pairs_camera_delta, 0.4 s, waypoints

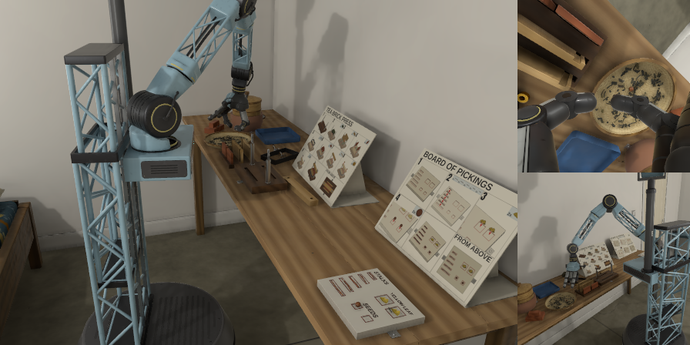R -119 -207 2152, -16 87 47, -77 -41 50, 17, tips 0 -21 157, 30 122 159, 0 19 160, -30 123 159. Base. Camera 1520, 1 -93 -38

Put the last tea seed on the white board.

position x=-50 y=+21 z=+104 rotation rx=+0.6 ry=+5.6 rz=+2.4 thumb thumb_x=+0 thumb_y=+0 thumb_z=+1 index index_x=+0 index_y=+3 index_z=-3 middle middle_x=+0 middle_y=+0 middle_z=+0 ring ring_x=+0 ring_y=+3 ring_z=-2 | base forward=+0 left=+0 turn_left=+0.0
